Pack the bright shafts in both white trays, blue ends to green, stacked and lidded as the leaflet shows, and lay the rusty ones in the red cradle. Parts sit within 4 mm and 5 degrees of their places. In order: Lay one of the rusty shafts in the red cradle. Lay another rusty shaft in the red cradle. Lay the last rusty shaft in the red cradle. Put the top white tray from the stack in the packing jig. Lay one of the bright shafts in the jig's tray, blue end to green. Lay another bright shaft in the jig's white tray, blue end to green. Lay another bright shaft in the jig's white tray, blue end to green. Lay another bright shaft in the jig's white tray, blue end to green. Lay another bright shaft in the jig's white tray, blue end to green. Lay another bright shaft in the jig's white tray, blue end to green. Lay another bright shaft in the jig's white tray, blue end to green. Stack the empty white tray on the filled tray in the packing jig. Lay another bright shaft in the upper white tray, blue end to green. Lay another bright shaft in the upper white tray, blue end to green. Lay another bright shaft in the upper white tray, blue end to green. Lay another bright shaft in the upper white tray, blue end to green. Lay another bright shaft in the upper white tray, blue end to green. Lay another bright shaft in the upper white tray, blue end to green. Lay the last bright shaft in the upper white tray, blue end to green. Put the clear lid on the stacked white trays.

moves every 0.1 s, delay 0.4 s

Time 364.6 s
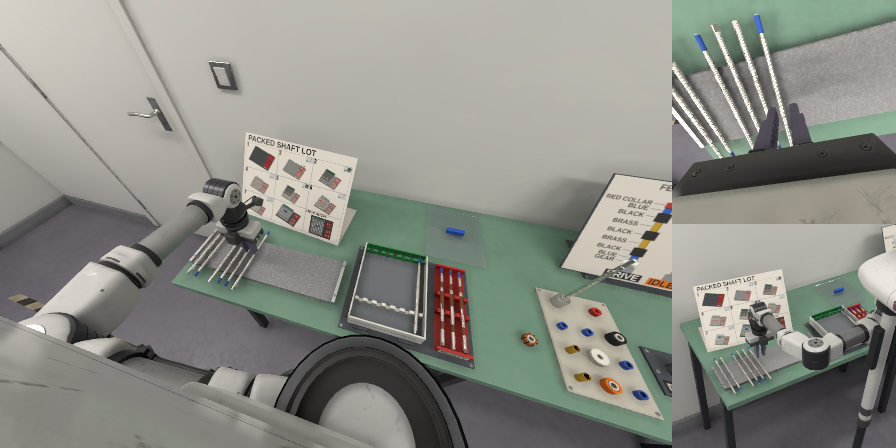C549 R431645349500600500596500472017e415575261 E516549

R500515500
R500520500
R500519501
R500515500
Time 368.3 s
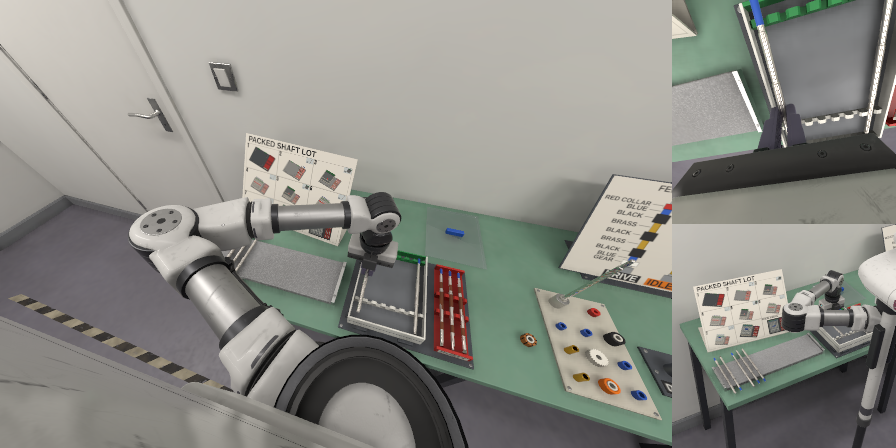C549 R527637325499600500596501472009e439570308 E516549

R527512493
R513508497
hold
hold
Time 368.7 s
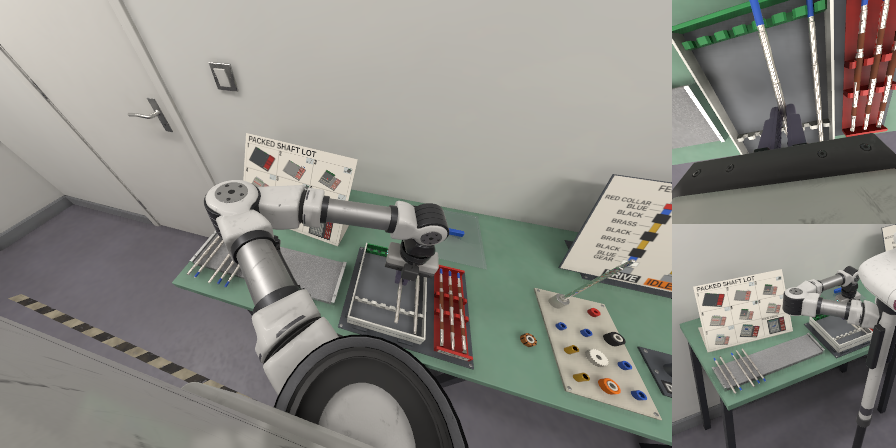C549 R548639319499600500596501472009e458572323 E516549

hold
R499506500
R499512500
R500515500
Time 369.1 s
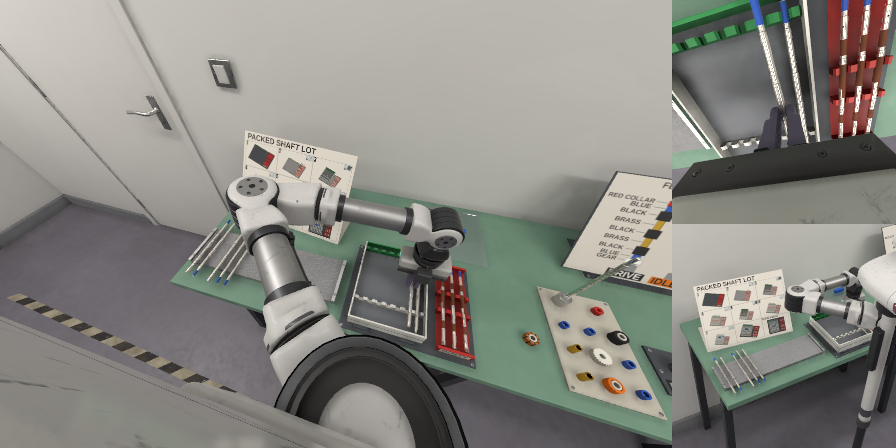C549 R551640318500600500596500472009e461572325 E516549

R500514500
R500511500
R500508500500500500510
R500504500500500500505
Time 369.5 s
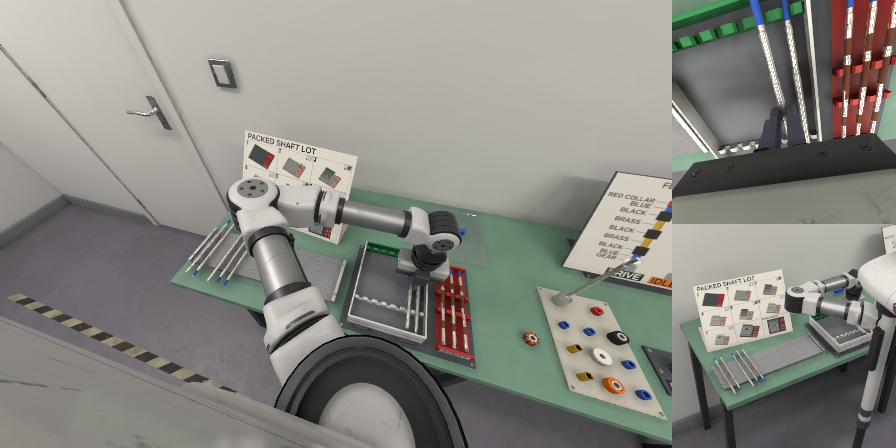C549 R551644318500600500596500472009e461574325 E516549

hold
hold
hold
hold
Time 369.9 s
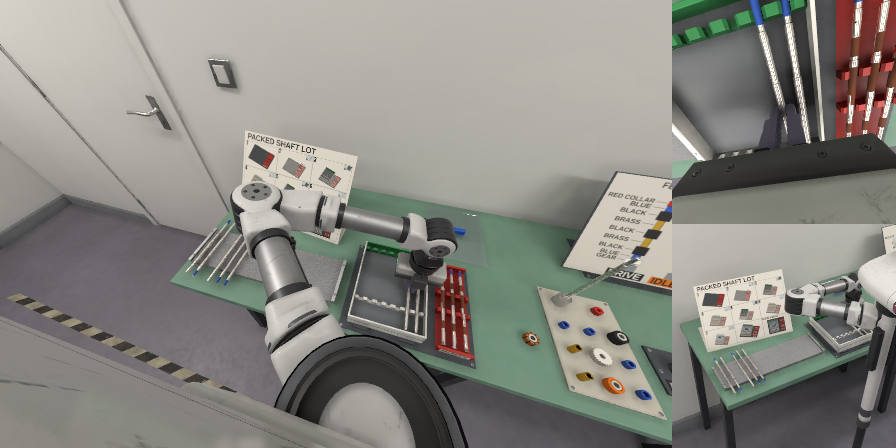C549 R551648318500600500596500472013e462576325 E516549

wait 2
R499489500500500500503
R495479501
R479475505
R463478510
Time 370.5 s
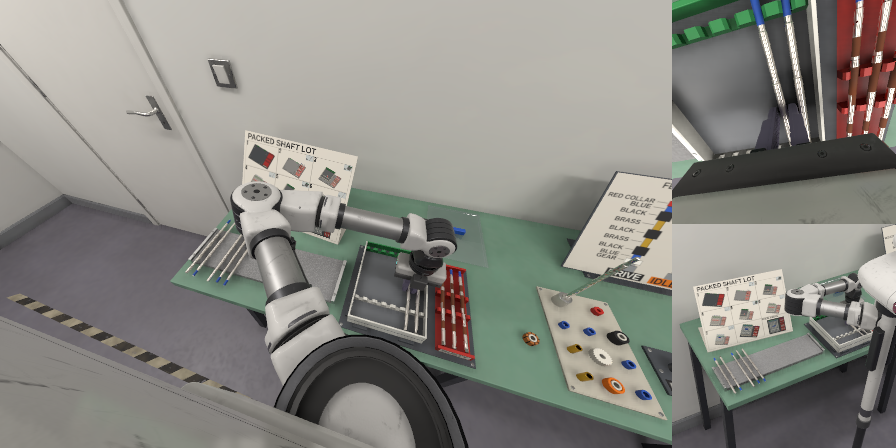C549 R551647318500600500596500472014e462576325 E516549

R451483513
R447489513e450496459
R446493514
R446495514
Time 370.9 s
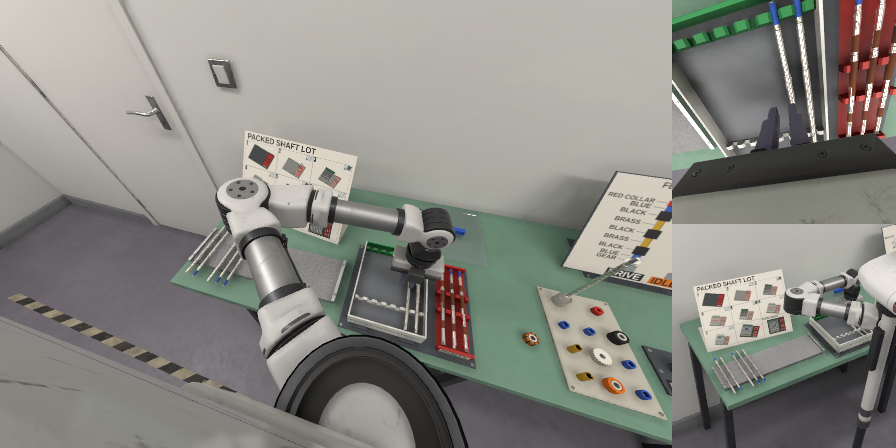C549 R543639321500600500596500472017e453570320 E516549

R445496514
R445497514
R445498515
R445499515
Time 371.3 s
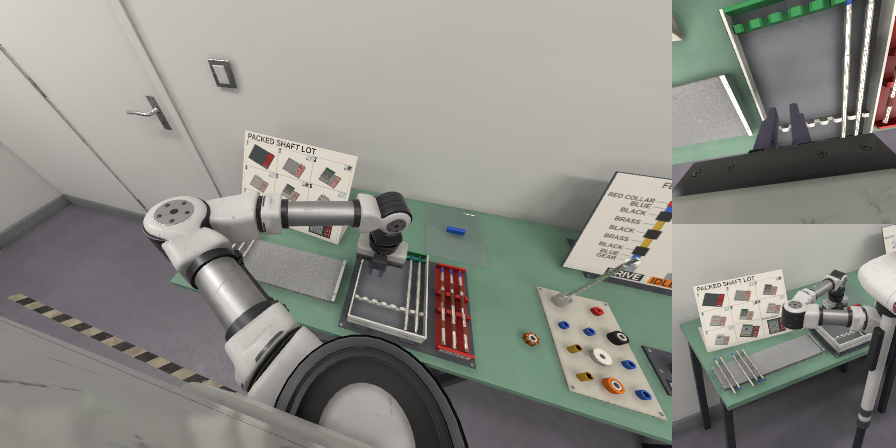C549 R521635326500600500596500472017e434569302 E516549

R445500514e482502460
R445501514e484505462
R446502514
R445502515
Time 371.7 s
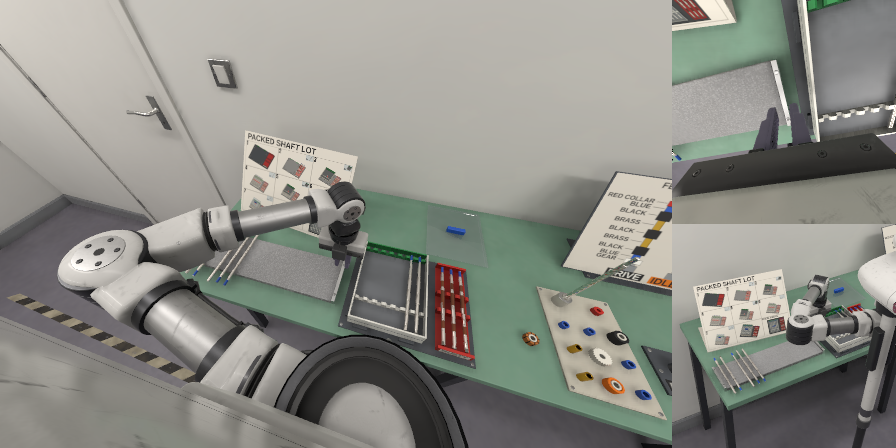C549 R498634332500600500596500472017e422568283 E516549

R445503515
R445503515
R445504514
R445505514
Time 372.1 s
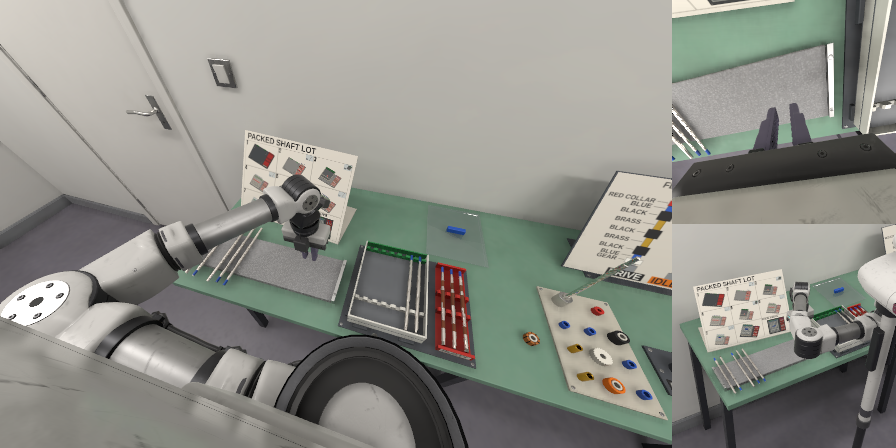C549 R475634338500600500596500472017e417569269 E516549

R446507514
R446508515
R448510514
R452512513
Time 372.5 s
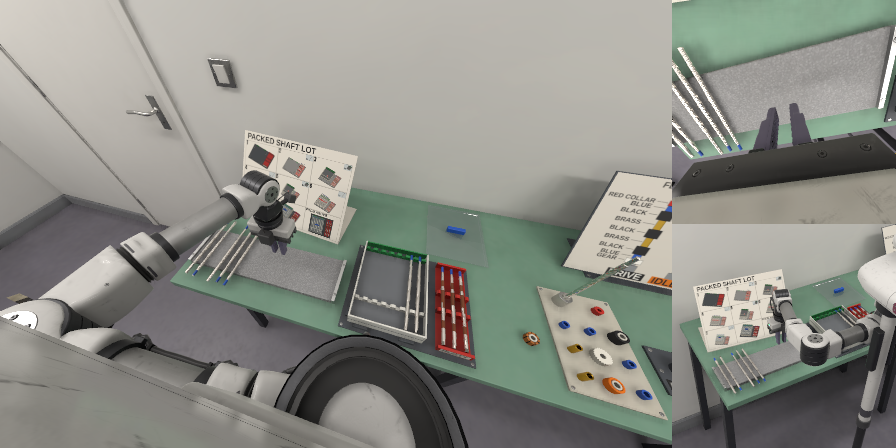C549 R452636344500600500596500472017e415570262 E516549

R463514510
R475514506e500512503
R488509503
hold
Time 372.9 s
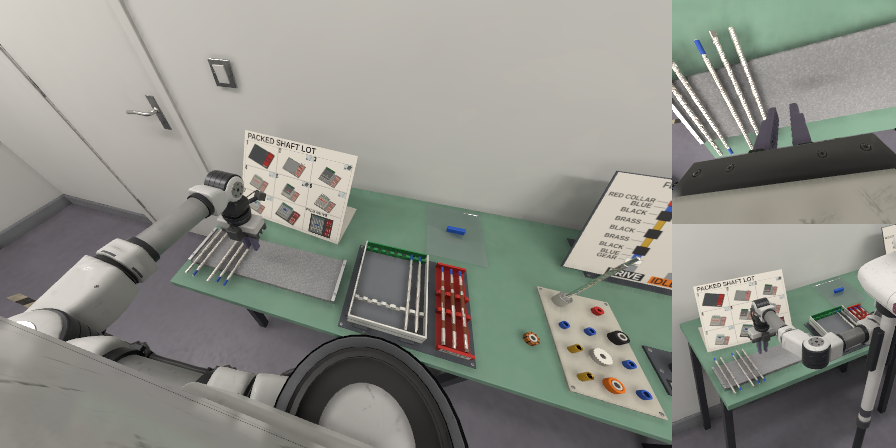C549 R431640350500600500596500472017e415572261 E516549

hold
R501500500
R500502500
R500508500
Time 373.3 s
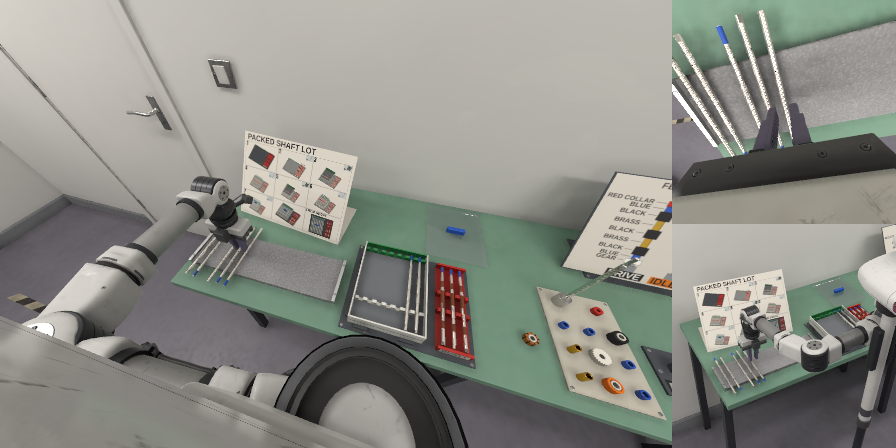C549 R424644352500600500596500472017e415576262 E516549

R501514500
R501519500
R500519500
R500515500
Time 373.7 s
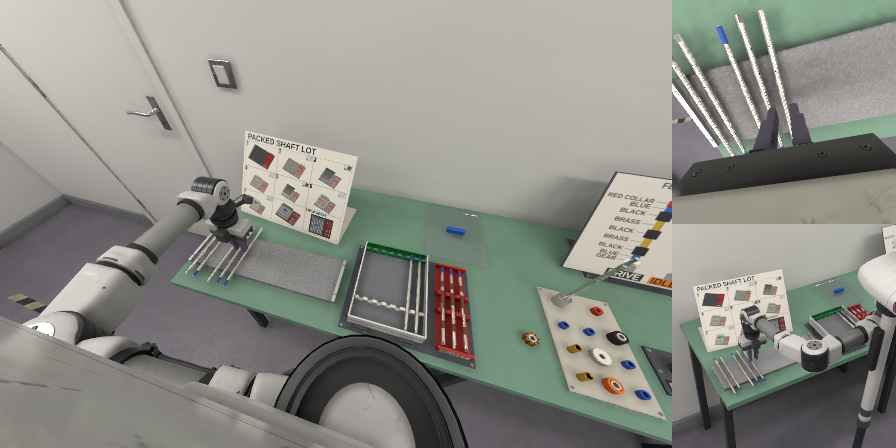C549 R424646351500600500596500472017e415576262 E516549

R500509500500499500500
R500505500
hold
hold
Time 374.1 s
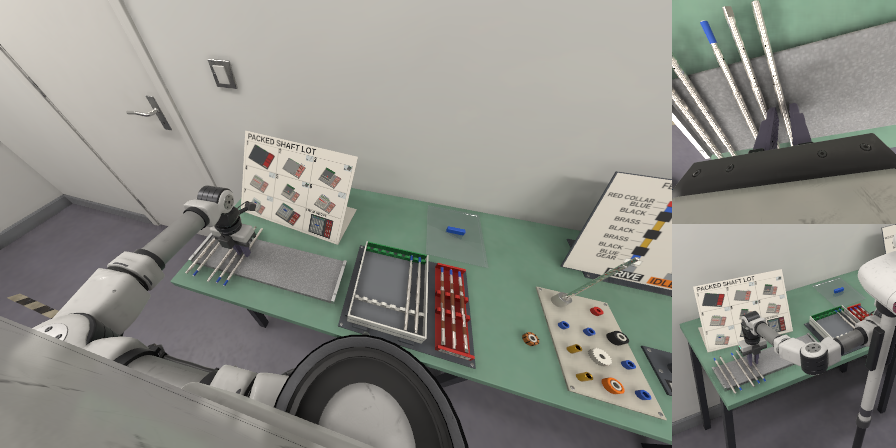C549 R424653352500600500596500472017e415580263 E516549

R500500500500500500483
hold
hold
hold
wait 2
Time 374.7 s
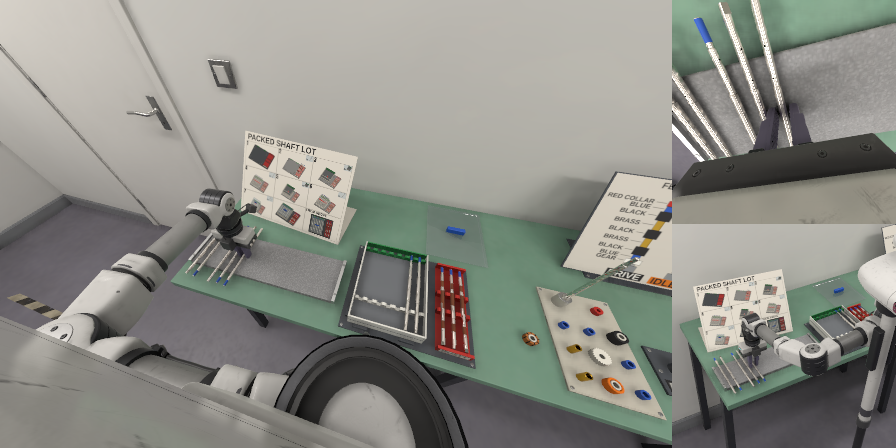C549 R424654352500600500596500473017e415580263 E516549

R502489499
R506479498500502500500
R520473495500509500500
R536474491500518500500
R548479488500526500500
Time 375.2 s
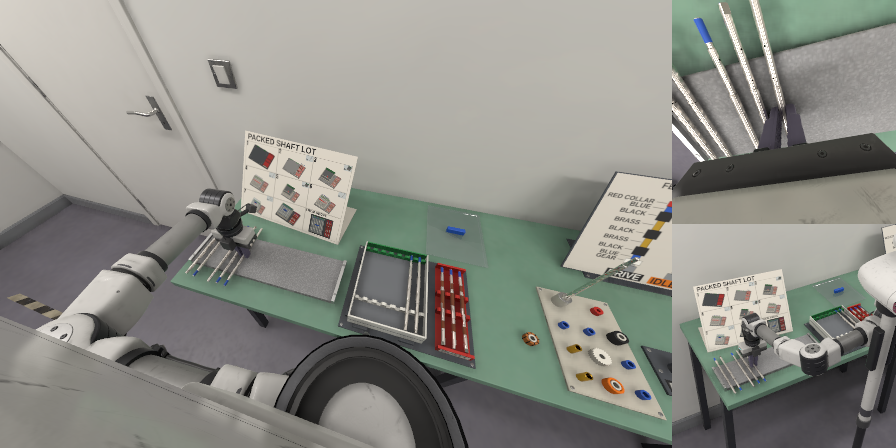C549 R425654351500600500596500473009e415580263 E516549

R552484487499531499500
R552488486499535499500
R551490486499537499500
R549492487500538499500e502500509
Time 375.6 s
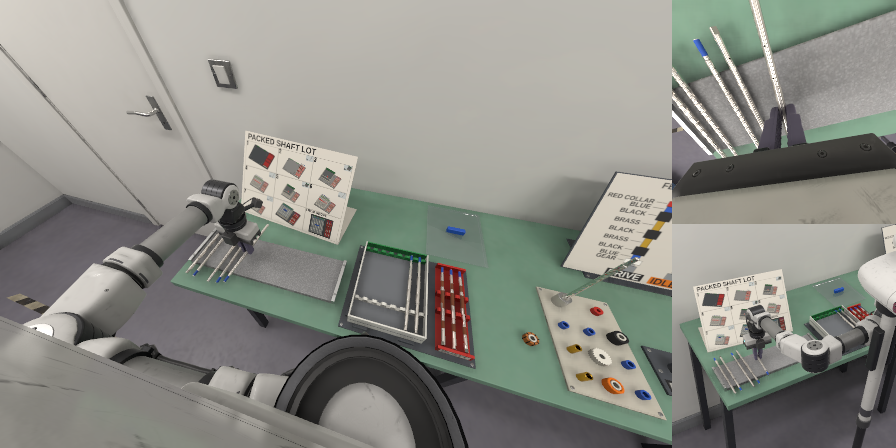C549 R435644349499600500590501457009e415574261 E516549

R547493488500539499500
R545494489500539500500
R544495489499539500500
R543496489499538500500
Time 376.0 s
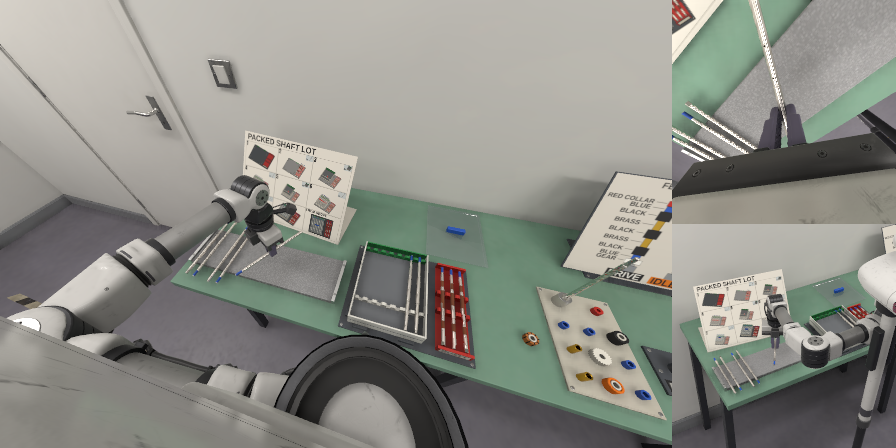C549 R456639343500600500558500418009e415571263 E516549

R542496489499538499500
R542496489500538499500
R541497489500538499500
R542498489500538500500e511502528
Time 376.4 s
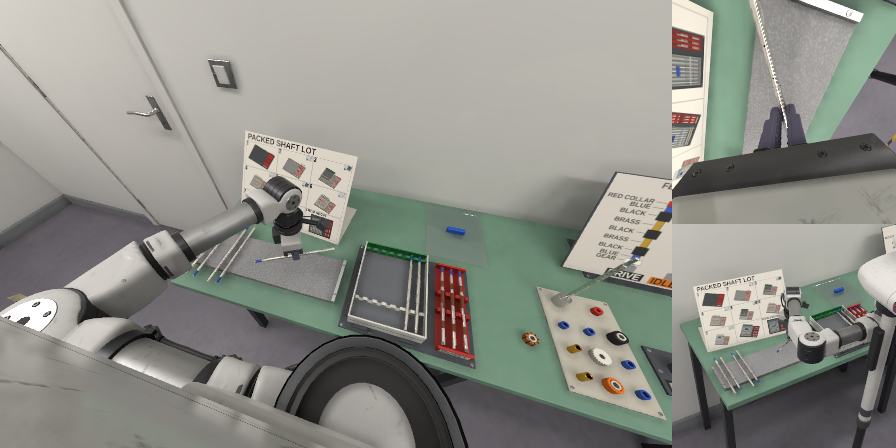C549 R474636338500600500506500400009e417570271 E516549

R542498489500538500500e513502530
R543498489499539500500e515503533
R544498488499539500500
R546500488500538499500
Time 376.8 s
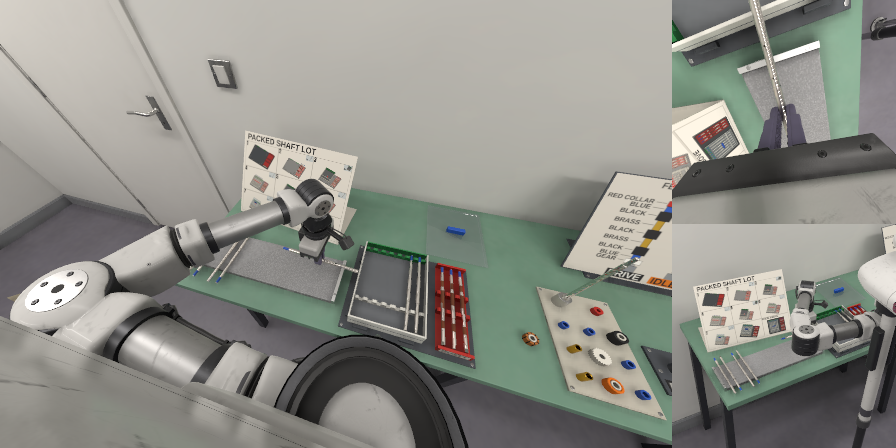C549 R492635334500600500453500412009e421570281 E516549

R548501488500538499500
R550502487500537500500
R552503486500536500500
R552505487500533500500
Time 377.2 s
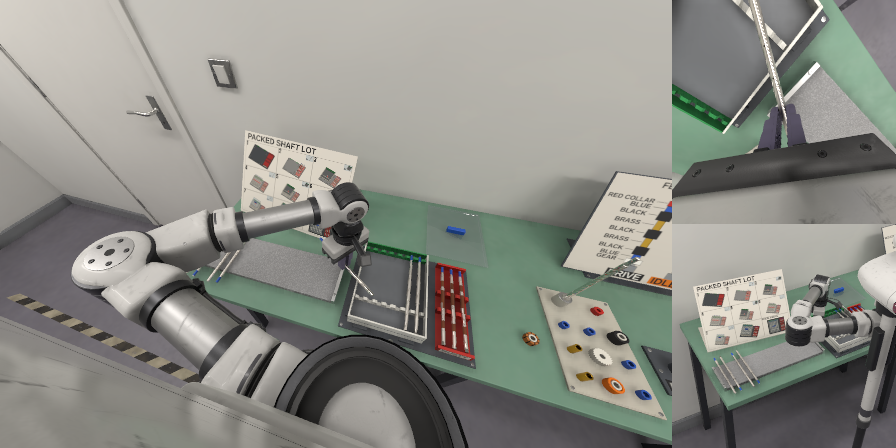C549 R510634329499600500413499450009e429570295 E516549

R548507488499528499500
R537510490499521499500
R524512494500513499500
R512508497501507500500
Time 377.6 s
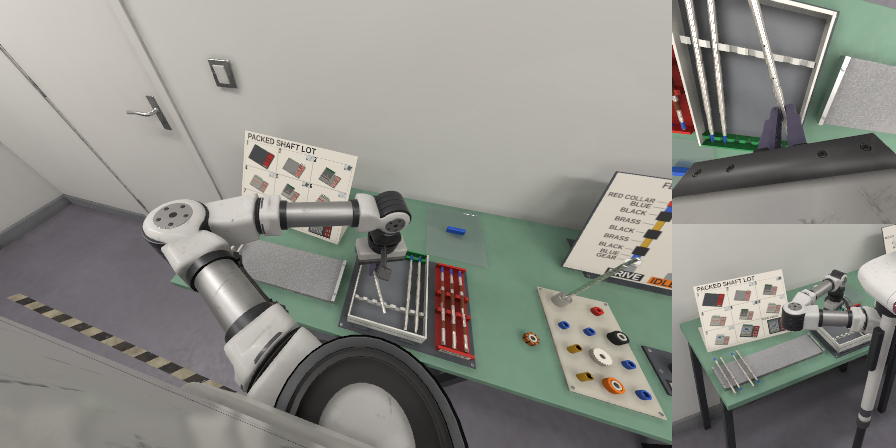C549 R531635324500600500400500501009e444571313 E516549

hold
R501500500500500500500
hold
R500501500
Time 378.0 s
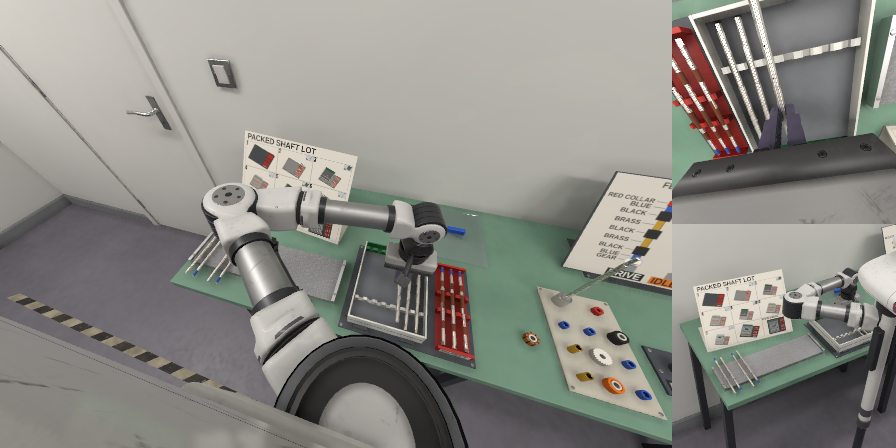C549 R544640320500600500404500527009e455573321 E516549

R499505500
R499510499
R499514499
R500514500
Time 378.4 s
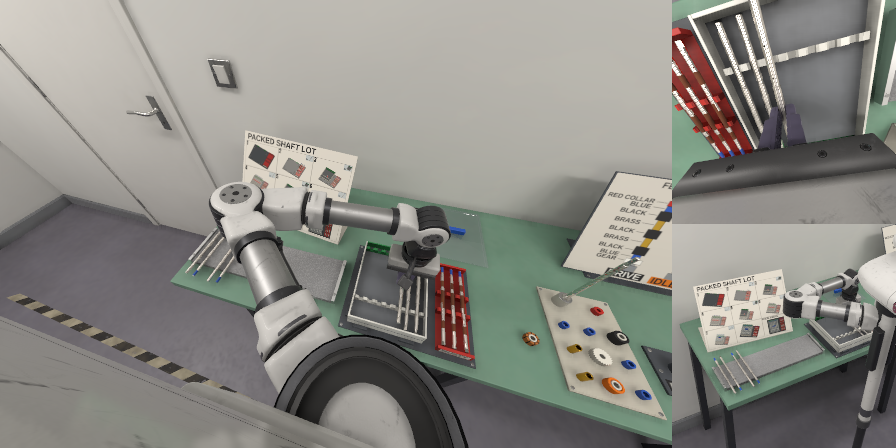C549 R545640320500600500404500528009e455573321 E516549

R500512500e500510500
R500508500500499500510
R500504500500499500505
hold
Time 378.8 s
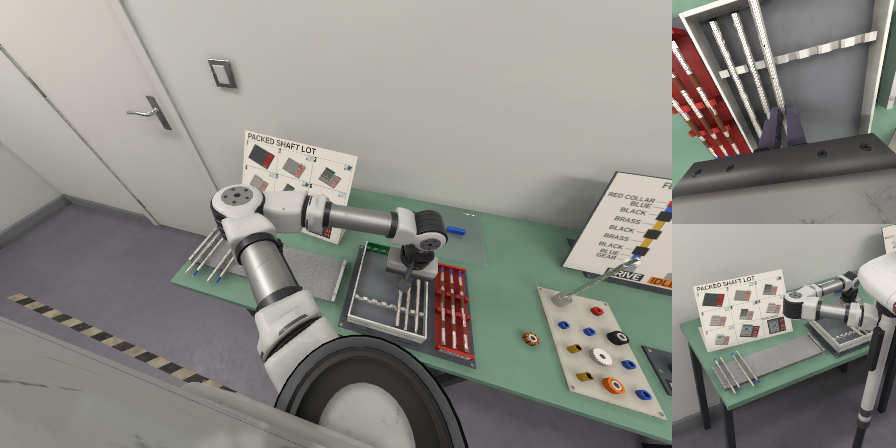C549 R545645320500600500404500528009e455576321 E516549

hold
hold
hold
hold
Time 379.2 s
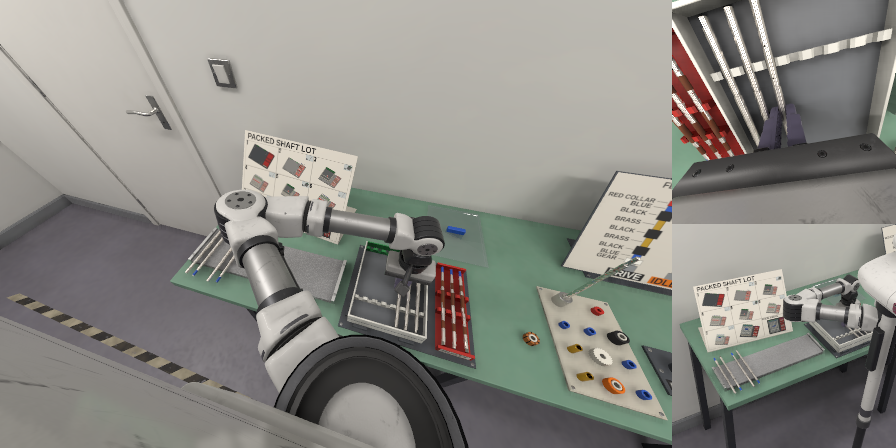C549 R545647320500600500404500527018e455578322 E516549

hold
R498489500500500500503
R494479502500499500500
R479474506500492500500
R463478510500484500500
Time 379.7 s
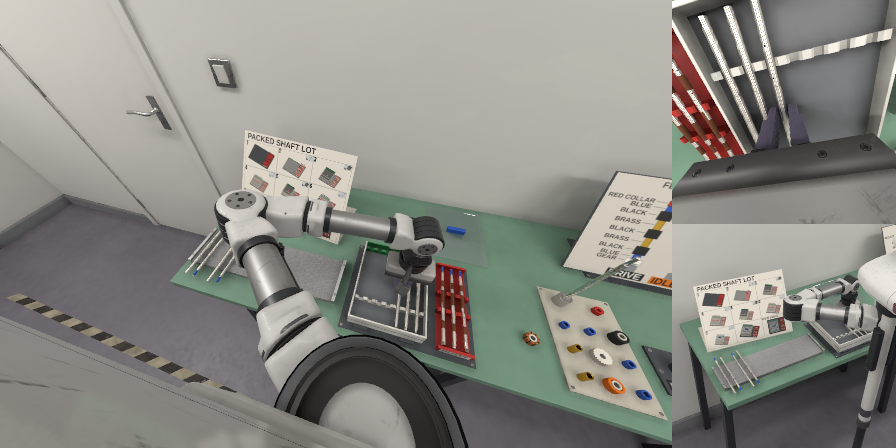C549 R545647320500600500404500527014e455578322 E516549

R451484512500476500500
R447489514500470500500
R446492514500466500500e459498454
R446494515500463500500
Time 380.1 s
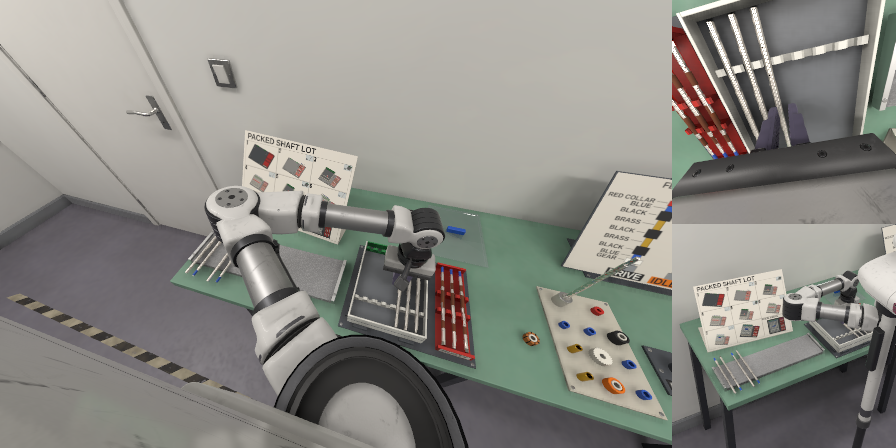C549 R539639321500600500402500520017e447572315 E516549

R447497514500461500500
R449498513500461501500
R452499513500461501500
R454499513500461501500
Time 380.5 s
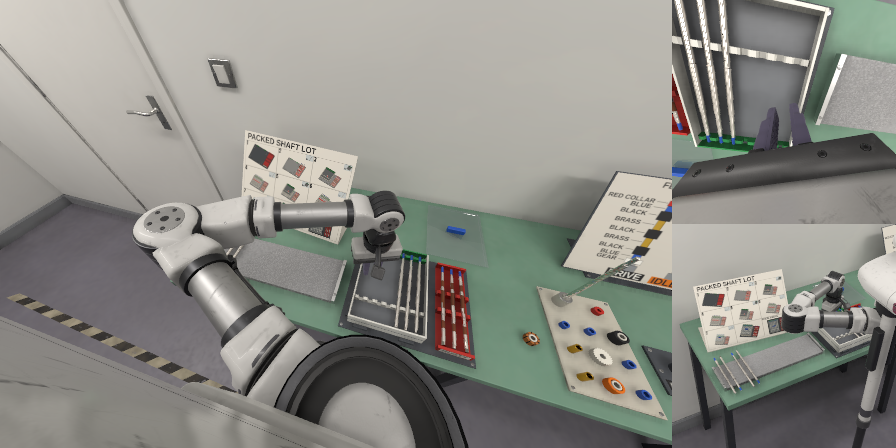C549 R517635327500600500403500477017e430571297 E516549

R454500513500461500500
R455500512500461500500
R455500512500461501500e492501476
R456501512500461501500
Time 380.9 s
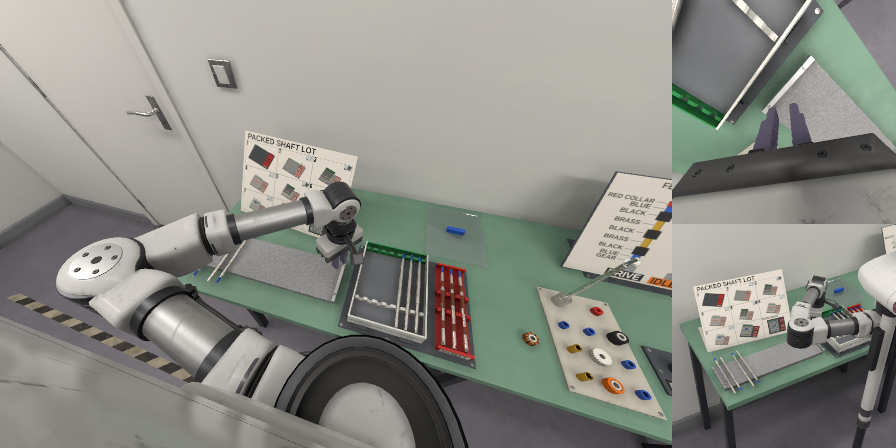C549 R497634333500600500430500429017e421569281 E516549

R456502512500461501500
R455502512500461500500
R454502512501461500500
R453503513501461501500
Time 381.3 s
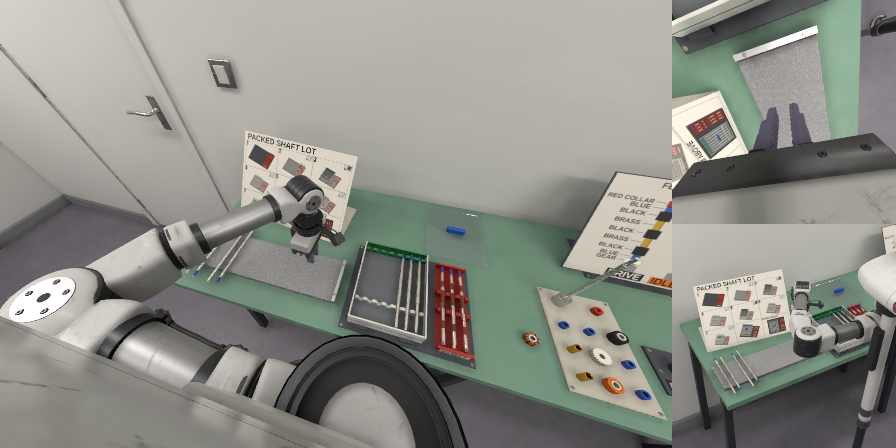C549 R478634338500600500479500402017e417570270 E516549

R451504514500461501500
R449505514500462501500
R447506514500463500500
R446508514501464501500
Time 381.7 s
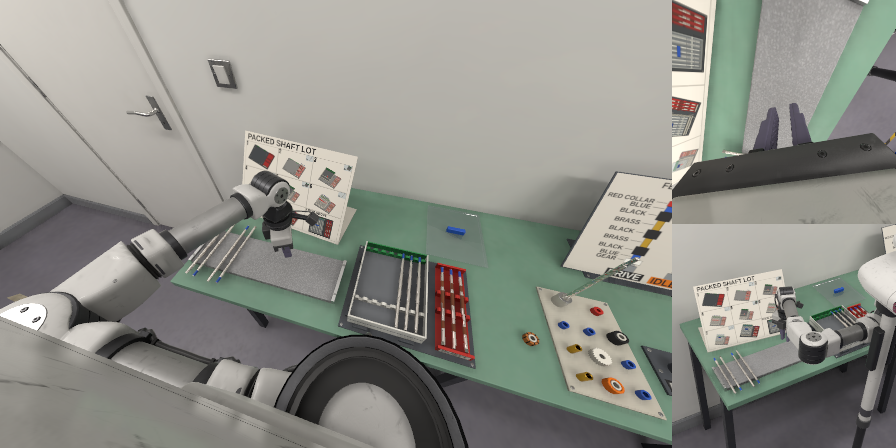C549 R459635343501600500535500406017e415570263 E516549

R447510514501468501500e500508502
R452512514500473501500e501510506
R463514511500481500500e501510507
R476514507500487501500e500510505
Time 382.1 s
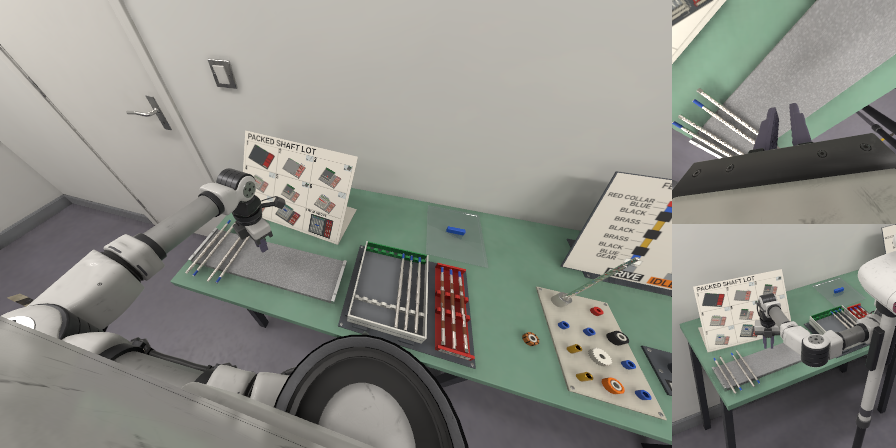C549 R438638349501600499578499438017e415571262 E516549

R488509503501494501500e500506502
hold
hold
hold
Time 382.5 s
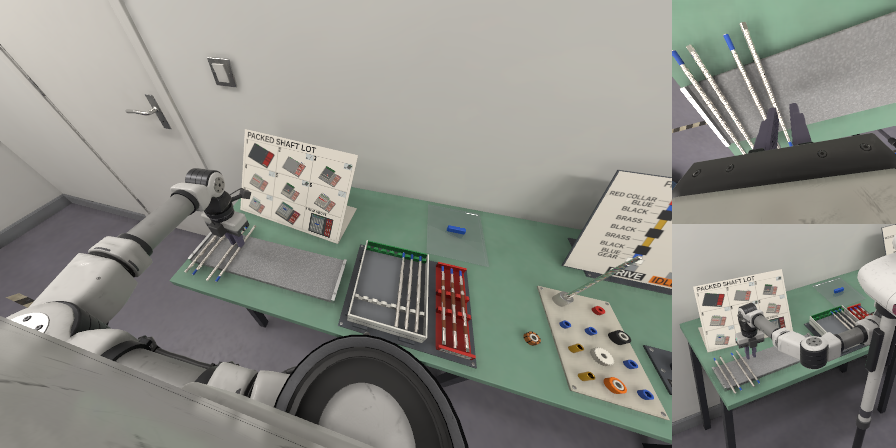C549 R420642353501600499595499469017e415574264 E516549

hold
hold
R500507500
R500515500500499500500
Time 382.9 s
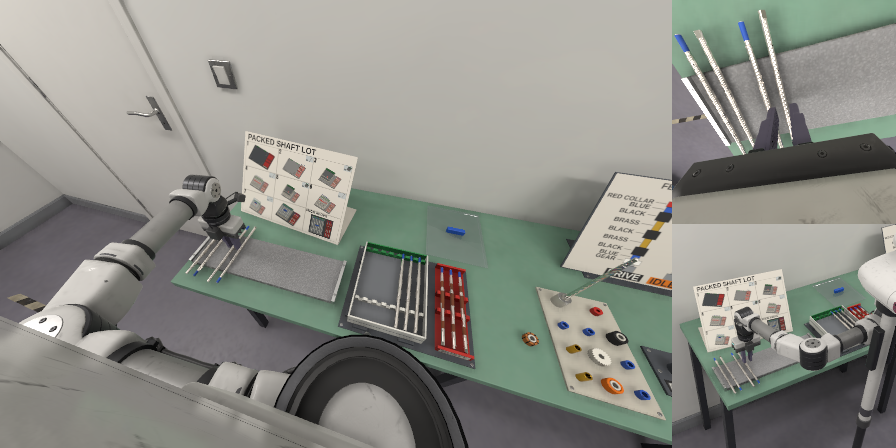C549 R418645354500600500596500472017e415576264 E516549

R500520500
R500520500
R500515500
R500510500
hold
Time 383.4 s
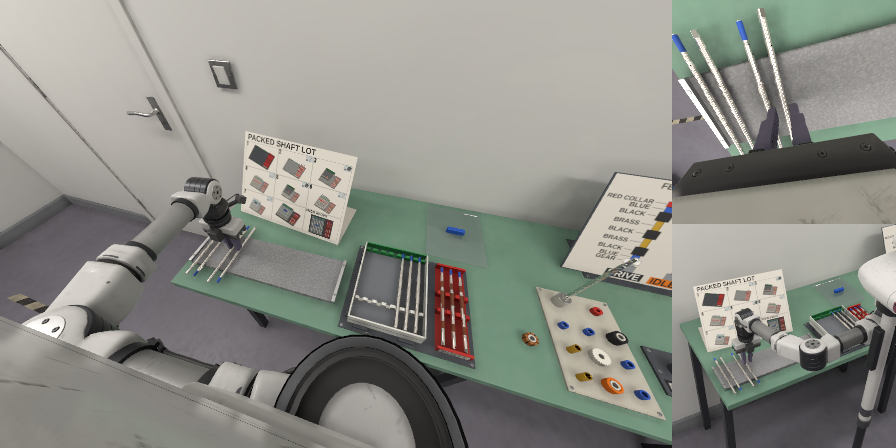C549 R418649354500600500596500473017e415578264 E516549

hold
hold
R500500500500500500483
hold
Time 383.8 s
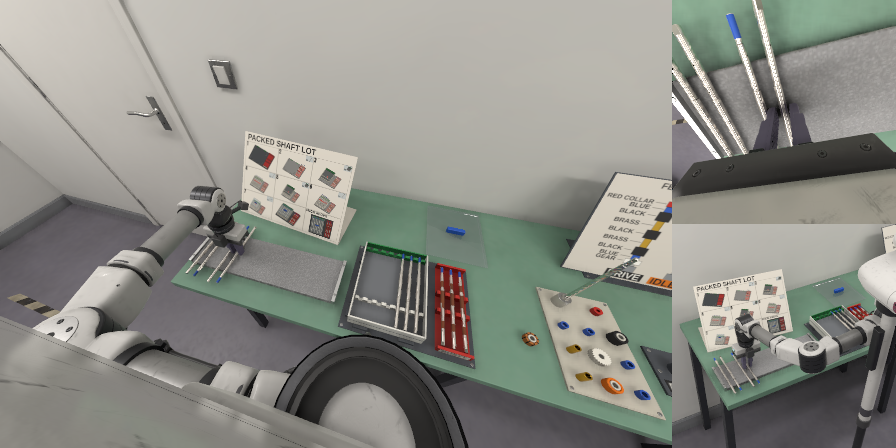C549 R418654354500600500596500473017e416581265 E516549

hold
hold
hold
hold
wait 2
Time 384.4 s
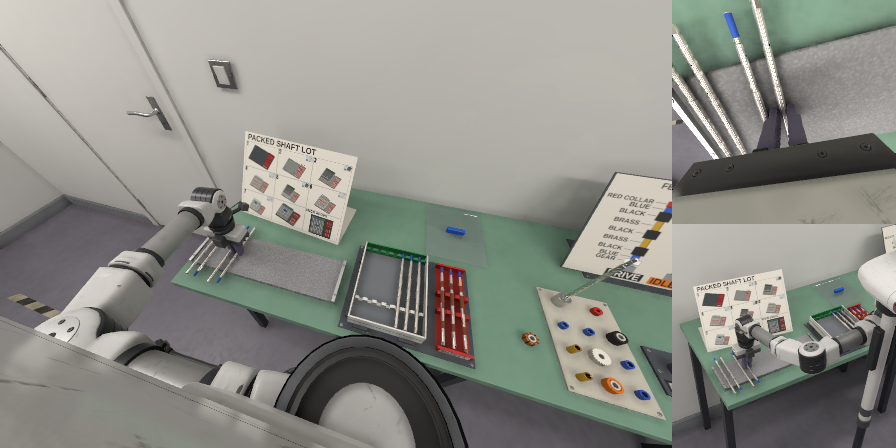C549 R418654354500600500596500473009e416581265 E516549

R502489499
R506479498500502500500
R520473495500509500500
R536474491500517500500
R548479487499526500500
R551484486499531500500
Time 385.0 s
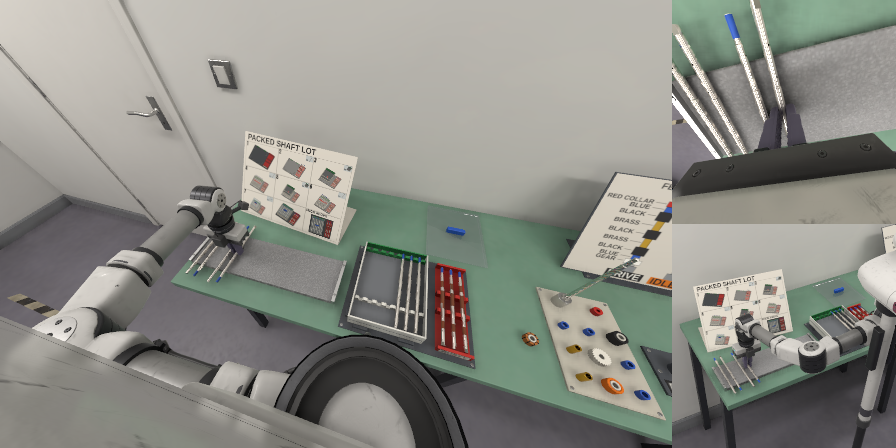C549 R419650354500600500596500472009e415578264 E516549

R552488486499535499500
R552490487500537499500
R550492487500539499500e501498504
R548493487499539499500e502501509
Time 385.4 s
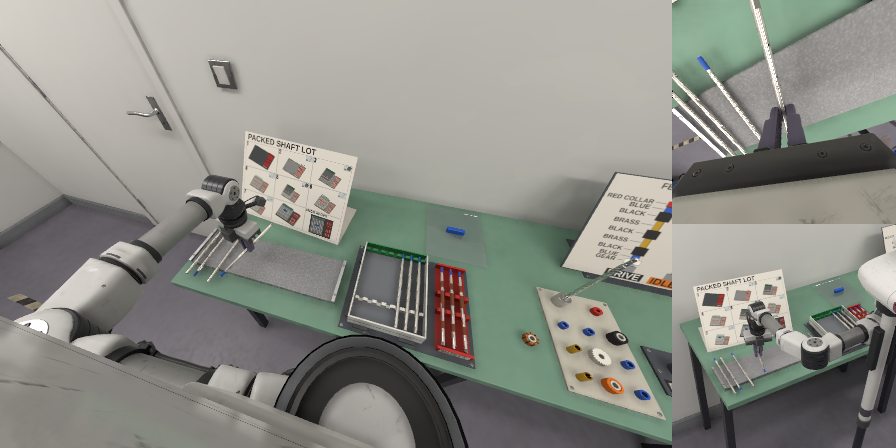C549 R436642349499600500582501442009e415573262 E516549

R545494488499539499500
R544495489499538499500
R543496489500538500500
R542496489500538500500
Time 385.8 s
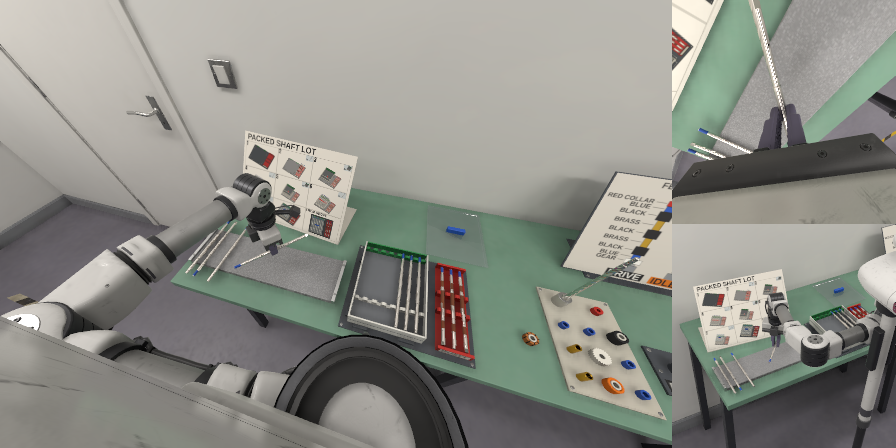C549 R457637344500600500540500408009e415570264 E516549

R542496489500539499500
R542497489499539499500
R542497489500538500500
R542498489500538500500
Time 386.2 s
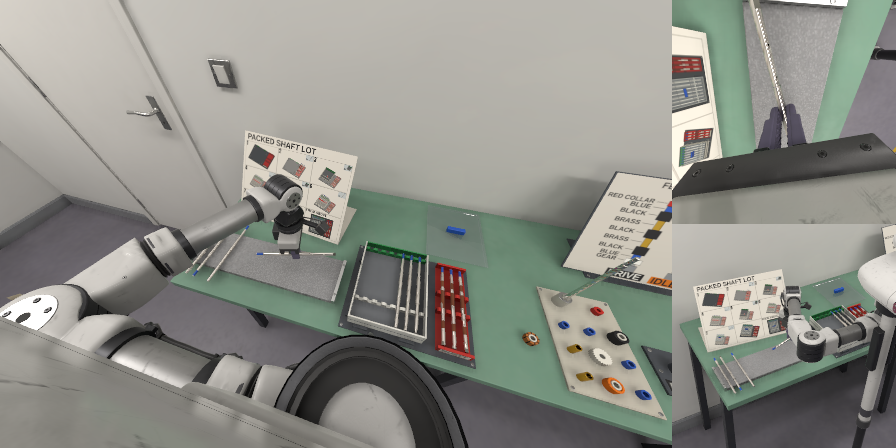C549 R475636339499600500486500401009e417569270 E516549

R543498488500538500500
R544499488499538499500
R546500488499538499500e518504535
R548500488500538500500e522506539
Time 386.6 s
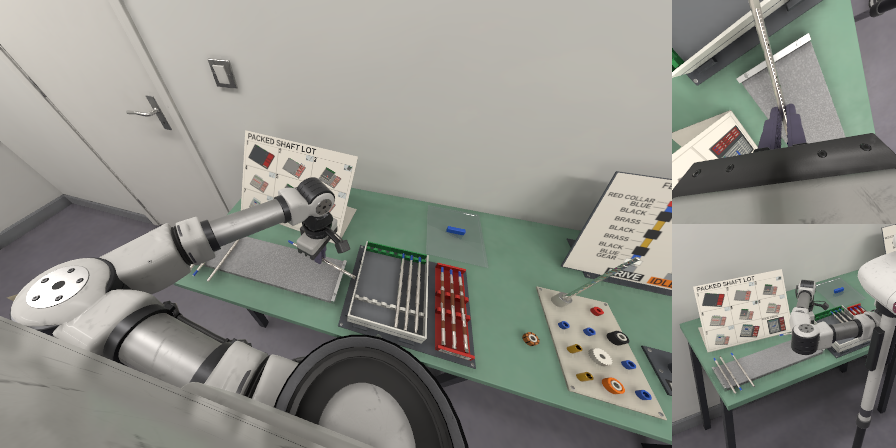C549 R492635334500600500436500424009e420569280 E516549

R550501486500538500500
R552502486500537500500
R552506486499533499500
R549508487500528499500
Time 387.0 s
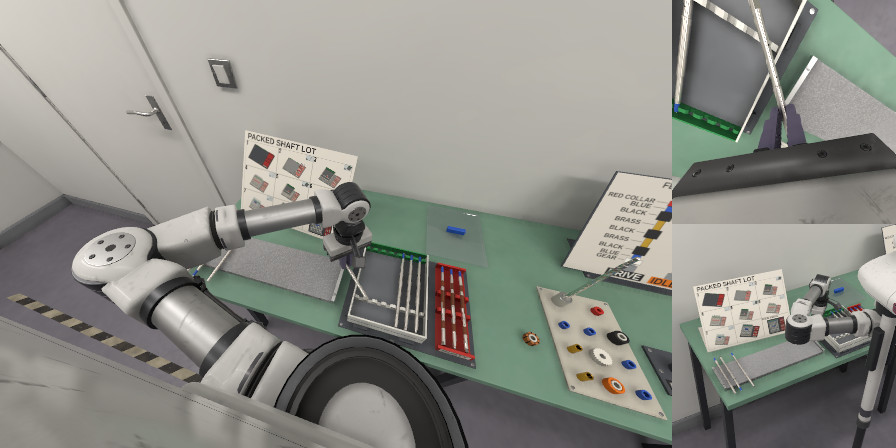C549 R511634329500600500405500469009e428570294 E516549

R537511490500520500500
R524511494500513500500
R512508497500507499500
hold
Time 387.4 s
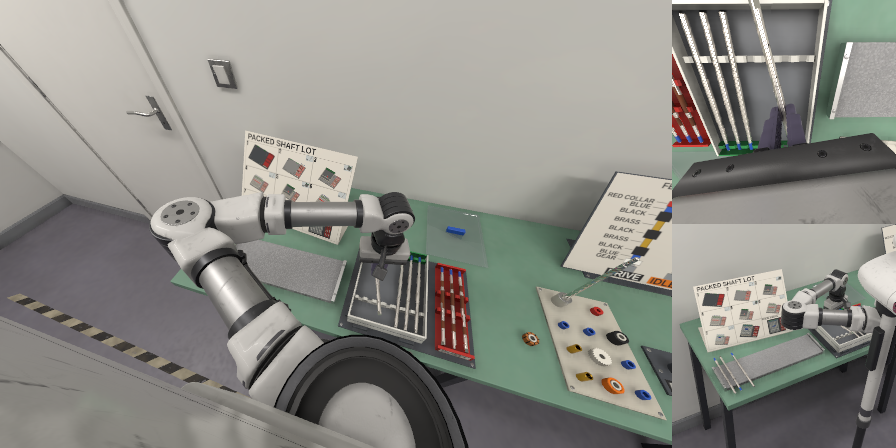C549 R532637323500600500401500516009e443571312 E516549

R500500500500500500500
hold
R500500500
R500505500
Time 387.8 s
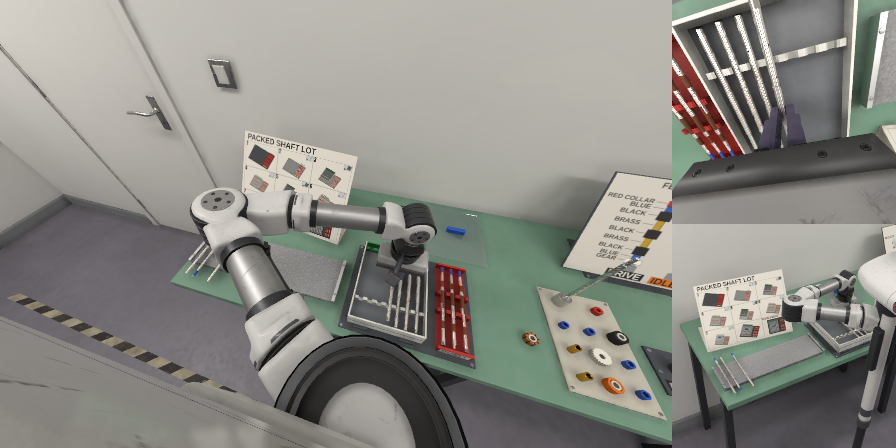C549 R539640322500600500404500529009e449573317 E516549

R499511500
R499514500
R500514500
R500511499
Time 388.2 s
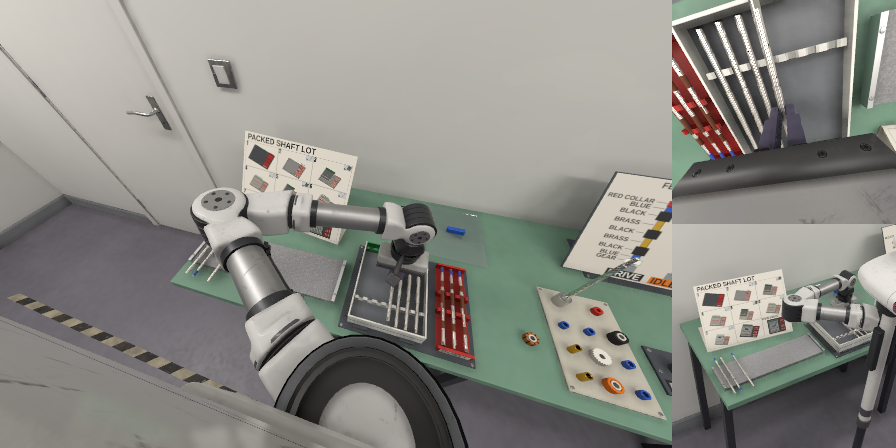C549 R539641322500600500404500528009e449573317 E516549

R500508500500500500510
R500504500500499500505
hold
R500500500500500500500
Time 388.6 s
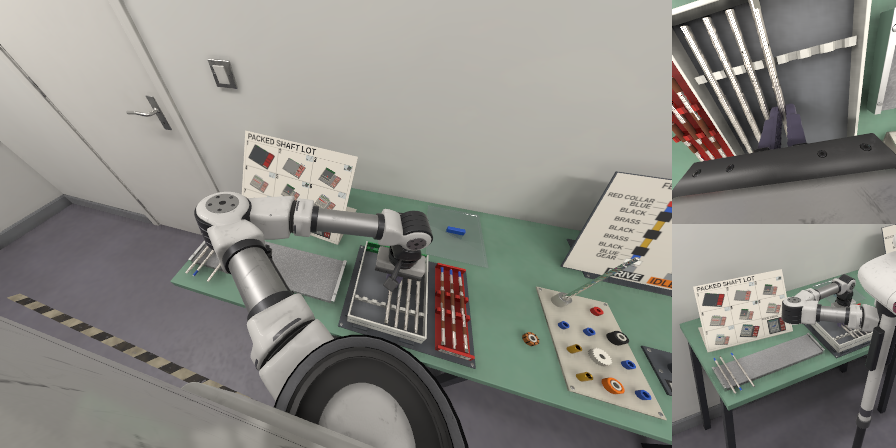C549 R539647322500600500404500528009e449576317 E516549

hold
hold
hold
hold
